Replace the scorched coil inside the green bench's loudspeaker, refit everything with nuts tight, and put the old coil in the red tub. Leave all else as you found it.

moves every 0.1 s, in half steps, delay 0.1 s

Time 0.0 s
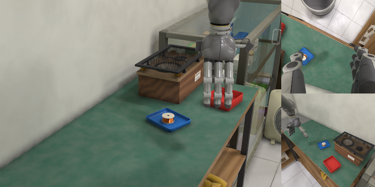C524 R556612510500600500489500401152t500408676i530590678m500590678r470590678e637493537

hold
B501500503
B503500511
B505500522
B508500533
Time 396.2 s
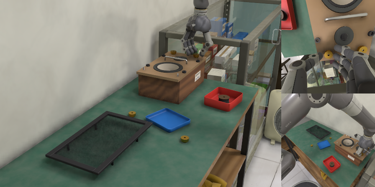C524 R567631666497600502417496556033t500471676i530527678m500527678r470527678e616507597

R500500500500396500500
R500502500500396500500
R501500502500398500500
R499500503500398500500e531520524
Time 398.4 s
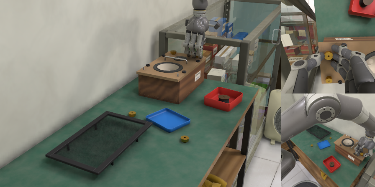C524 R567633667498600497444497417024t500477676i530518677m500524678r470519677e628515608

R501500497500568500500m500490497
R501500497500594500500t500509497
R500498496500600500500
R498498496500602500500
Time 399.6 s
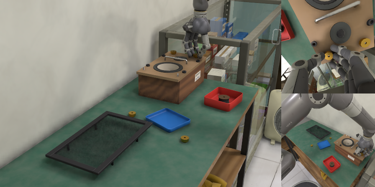C524 R567633666498600502450497586023t500478675i530515676m500524678r470517677e613507597

R496500500500606500500
R496500502500606500500e467506486
R496500502500606500500
R497500504500606500500
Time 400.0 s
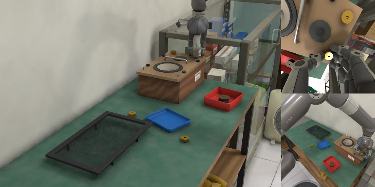C524 R566633666501600503528497596023t500478675i530515676m500524678r470517677e605508592

R499498503500606500500
R499500503500606500500
R499500503502606499500
R499500503502606499500
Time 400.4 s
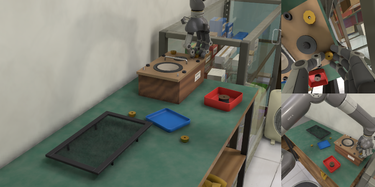C524 R566633666503600501589497546023t500478675i530515676m500525678r470517677e597511589

R502500504500606500500
R502500504500606500500
R502500504500606500500e477518492
R503500501500606500500
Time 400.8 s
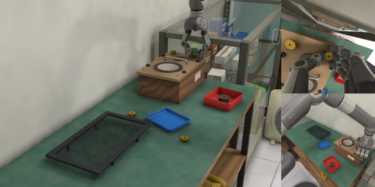C524 R566633666503600499594497466023t500478675i530515676m500525679r470517677e589515585

R503500501500606500500
R503500501500590500500
R502498499500548500500
hold
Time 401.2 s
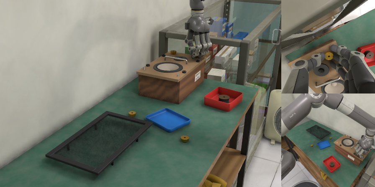C524 R566633667501600497545497411023t500479675i530515676m500525679r470517677e585519583

hold
Rt500507498r500499500
R502496499500498500500t500503499m500496499
R502490499500484500500t500499500i500501500m500501500r500501500
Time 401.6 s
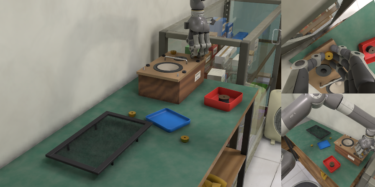C524 R566633667501600497540497408023t500478676i530515676m500525679r470516677e584519583

R500484500500466500500t500498500i500502500m500502500r500503500
R499486498500434500500t500497500i500504500m500503500r500504500
R498496496500406500500t500495500i500507501m500505500r500507501
R499502498500392500500t500495500i500508501m500502500r500507501
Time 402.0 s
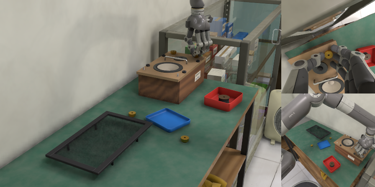C524 R566631667502600497564497423027t500476676i530517676m500526679r470518677e586517584

R499500498500390500500t500496500i500507501m500500499r500506501
R499498498500392500500i500505501r500504501e535478515
R501500497500392500500m500498500
R502498499500392500500m500499500r500502500
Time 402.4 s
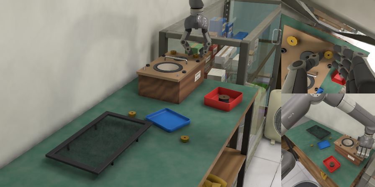C524 R566631666504600500600496495033t500472676i530525677m500528678r470525678e593512586

R501500497500392500500
R499500498498390501500i500501500r500501500
R501500497498392501500
R502498499500392500500
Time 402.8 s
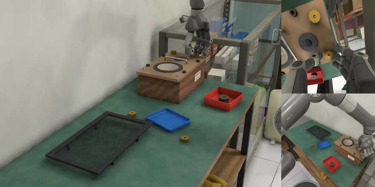C524 R566631666503600502571496571033t500471676i530526678m500527678r470527678e600509589

R504500498500392500500
R502500499500392500500
R503500501498390501500
R503498501498390501500
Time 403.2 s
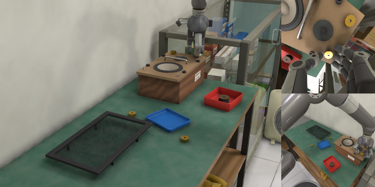C524 R566631666500600504496496600033t500471676i530527678m500527678r470527678e608506593

R503500501500392500500e544502526
R501500502500394500500
R501500502500396500500
R501500502500398500500
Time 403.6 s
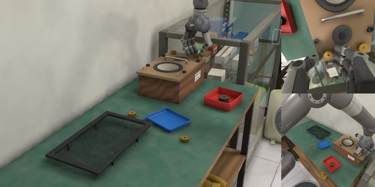C524 R567631666498600502423497564033t500471676i530527678m500527678r470527678e617507598

R500500500498398501500
R501500502498396501500
R501500502500396500500e533520523
R499500503500398500500
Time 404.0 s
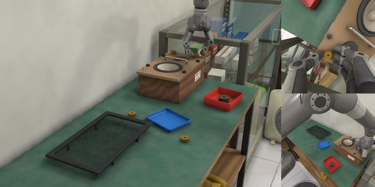C524 R567631666496600499401496490033t500471676i530527678m500527678r470527678e623509603

R498500501500400500500
R498504501500416500500
R500512500500440500500
R500512500500466500500
